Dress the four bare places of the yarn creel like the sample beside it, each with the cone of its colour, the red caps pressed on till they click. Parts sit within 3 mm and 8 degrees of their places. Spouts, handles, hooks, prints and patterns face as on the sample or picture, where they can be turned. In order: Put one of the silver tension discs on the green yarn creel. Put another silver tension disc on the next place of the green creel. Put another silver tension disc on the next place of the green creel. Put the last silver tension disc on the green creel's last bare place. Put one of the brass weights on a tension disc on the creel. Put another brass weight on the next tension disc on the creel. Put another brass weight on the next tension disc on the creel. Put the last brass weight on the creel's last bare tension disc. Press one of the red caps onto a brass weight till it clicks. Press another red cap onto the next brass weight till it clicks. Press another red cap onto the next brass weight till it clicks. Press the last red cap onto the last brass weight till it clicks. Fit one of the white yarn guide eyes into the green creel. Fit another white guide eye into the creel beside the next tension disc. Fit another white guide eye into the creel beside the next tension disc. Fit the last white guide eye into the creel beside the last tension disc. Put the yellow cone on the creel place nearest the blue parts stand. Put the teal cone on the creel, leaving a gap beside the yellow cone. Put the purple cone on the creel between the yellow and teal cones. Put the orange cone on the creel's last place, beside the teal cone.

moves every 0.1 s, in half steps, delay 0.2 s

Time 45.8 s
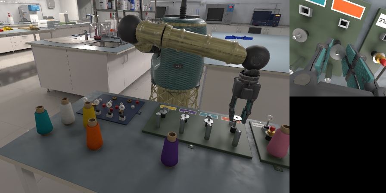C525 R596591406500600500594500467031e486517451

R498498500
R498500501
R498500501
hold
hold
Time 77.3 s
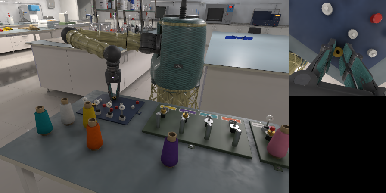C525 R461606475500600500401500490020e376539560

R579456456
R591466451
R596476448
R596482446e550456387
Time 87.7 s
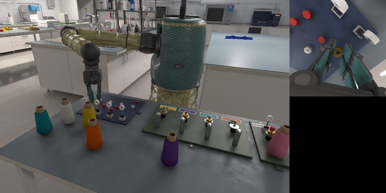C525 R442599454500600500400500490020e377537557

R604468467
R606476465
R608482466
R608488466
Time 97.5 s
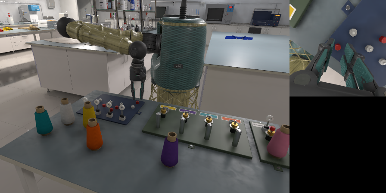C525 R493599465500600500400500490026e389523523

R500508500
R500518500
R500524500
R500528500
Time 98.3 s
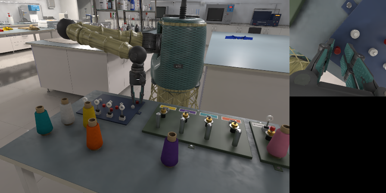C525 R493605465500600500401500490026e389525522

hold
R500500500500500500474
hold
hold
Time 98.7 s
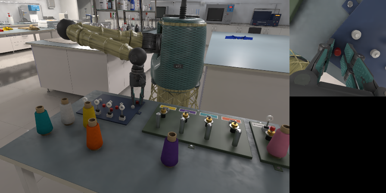C525 R493607465500600500401500490026e389526522

hold
hold
hold
R505488497
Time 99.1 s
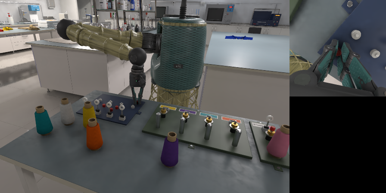C525 R493607465500600500401500490011e389526522

R510478492
R522466477e517484473
R537458460e530474454
R551458445e543466437
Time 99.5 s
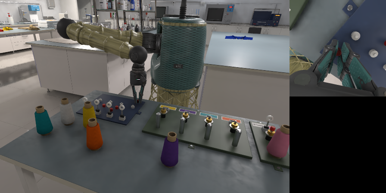C525 R494604464500600500401500490011e389525521

R560460437e552470427
R563464433
R563466432
R563468432
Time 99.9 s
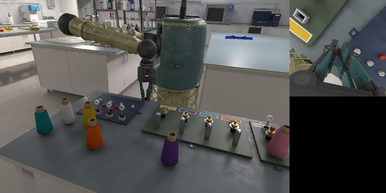C525 R505595451500600500401500490011e398518508

R563468432
R557478438
R548490448
R534504465e531504467
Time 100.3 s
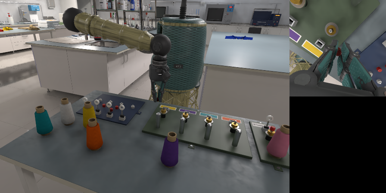C525 R519588437500600501401500490011e412512493

R517512482e515512481
R506510493
hold
hold
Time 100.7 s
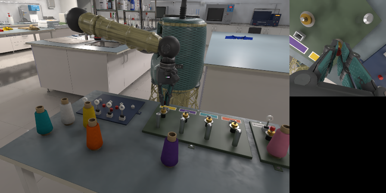C525 R525589430500600500401500490011e419512485

R500500502
hold
hold
hold
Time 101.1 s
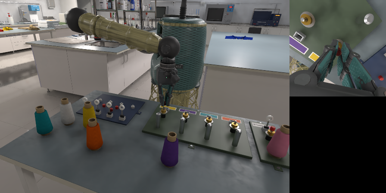C525 R525589430500600500401500490011e419512485

R500500500
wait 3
R501504502
R501510502
R500514500
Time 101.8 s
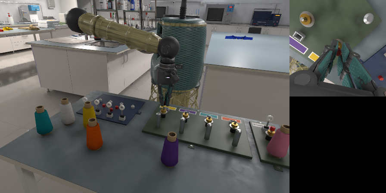C525 R525589430500600500401500490011e419512486

R500514500
R500514500
R500516500
R500520500
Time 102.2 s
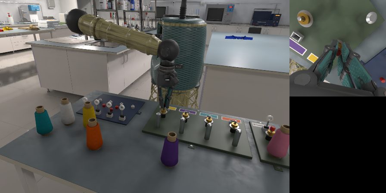C525 R525592431500600500401500490011e419513485

R500526502
R500520502
R500524502
R498526501
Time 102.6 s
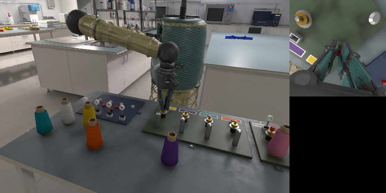C525 R525594430500600499401500490011e419514485

hold
R498526501
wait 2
R498518501
R498510501
R500502502
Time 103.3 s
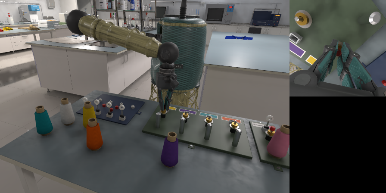C525 R525595430500600499401500490011e419514485

R500494502
hold
hold
R500494502500500500515
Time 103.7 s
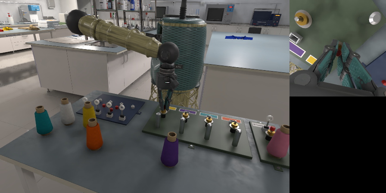C525 R525595430500600500401500490011e419514485

hold
hold
R500500500
hold
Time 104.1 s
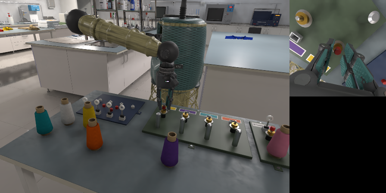C525 R525594431501600500401501490026e419514485

hold
R500486500
R498472500
R482466506500502502500e485492517
R459470514500504502500
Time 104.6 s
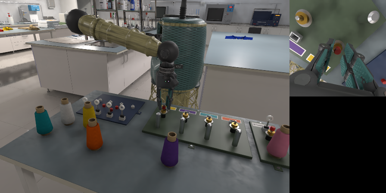C525 R525593431500600500401500490026e419513485

R428482523500508500500
R406496529500510500500
R395508533502510500500
R394512535502510500500e426530586
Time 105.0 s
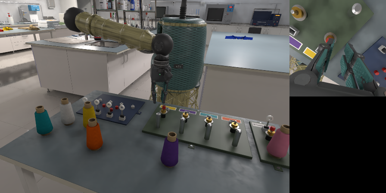C525 R516587433500600499400500493026e412512493

R395512533500510500500e429534591
R395514533500510500500e437534591
R395512533502510500500e444536591
R395512533501508502500
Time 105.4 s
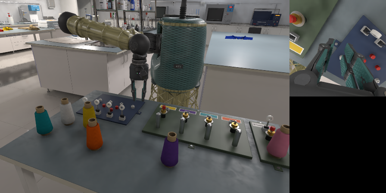C525 R493589440500600499400500501026e396518512

R395514533500508502500
R396516533500510502500
R403520531502510500500
R415526526502510500500
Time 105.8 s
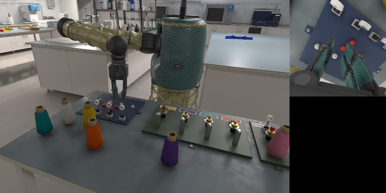C525 R470592447501600499400501507026e384525533

R442528518501508502500
R471526509500506502500
R493516502
hold
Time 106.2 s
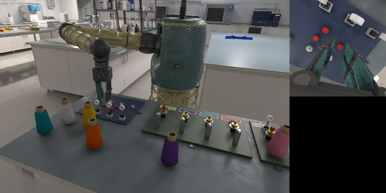C525 R452597453501600500401501515026e379533549

hold
hold
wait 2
R502498499
hold
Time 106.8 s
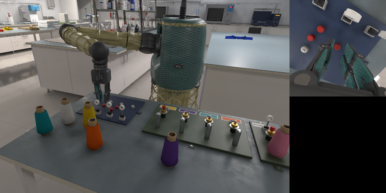C525 R450599453500600500401500516026e378533550

hold
hold
R502508500
R502516500
R502524500
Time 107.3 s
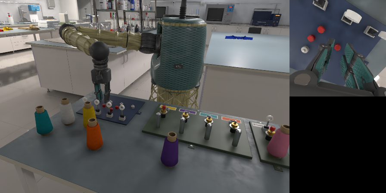C525 R451599453500600500401500516026e378533549

R502526500
R501524502
R501518502
R500512500
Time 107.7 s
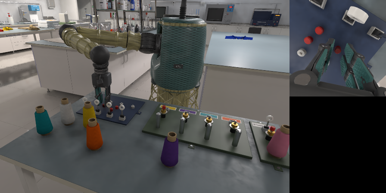C525 R451604453500600500401500516026e378534549

hold
hold
R502498500500500500474
hold
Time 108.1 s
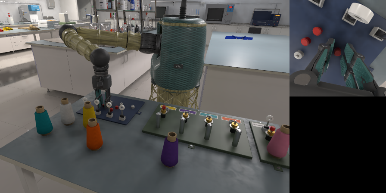C525 R451607453500600500401500516026e378535549

R502500500
hold
hold
hold
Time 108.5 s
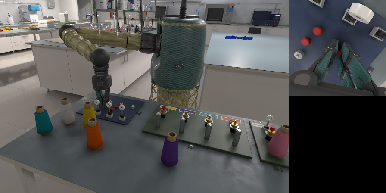C525 R451607453500600500401500516011e378535549

hold
hold
hold
R500500502
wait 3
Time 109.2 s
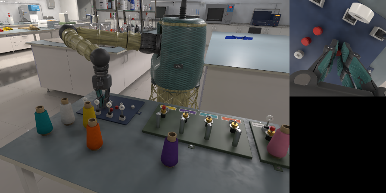C525 R451607453500600500401500516011e378535549

R505488497e501504494
R514474495
R536460489
R563452481
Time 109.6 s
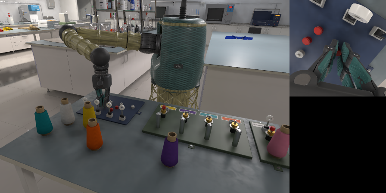C525 R451605453500600500401500516011e378535549

R586454472
R597462469
R601472468
R602478466e547466407
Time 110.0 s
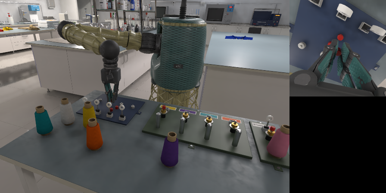C525 R466596448500600500401500516011e382529538

R604482467e551470408
R605484467e556470409
R605486467e560470412
R604484467e563472415
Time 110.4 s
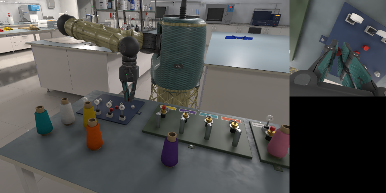C525 R488591441500600500401500516011e392520518

R604484467e567474418
R603484469e572474421
R604484467e575476424
R604484467e579478427
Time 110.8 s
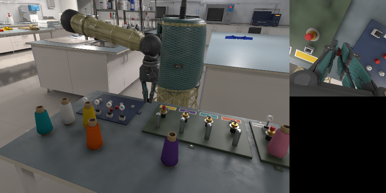C525 R510588434500600500401500516011e406514499

R603486469e581482432
R601488468e582484437
R597494469e579490442
R586502472e573496449
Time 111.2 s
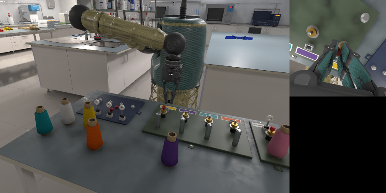C525 R532585427500600500401500516011e424509483

R558512482e550504465
R529518491
R509514496
hold
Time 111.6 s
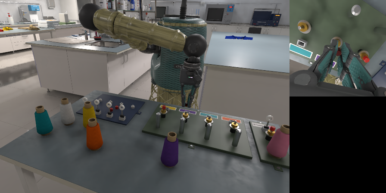C525 R548586422500600500401500516011e439507472

hold
hold
R498504501
R498510501
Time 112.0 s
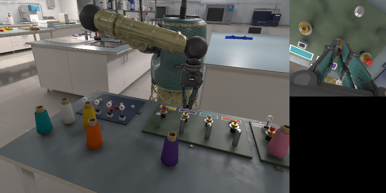C525 R549587422500600500401500516011e440508471

R500514500
R500514500
R500516500
R500516500
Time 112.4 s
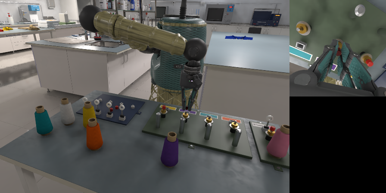C525 R549590422500600500401500516011e440509471

R500516500
R500516500
R500518500
R500516500
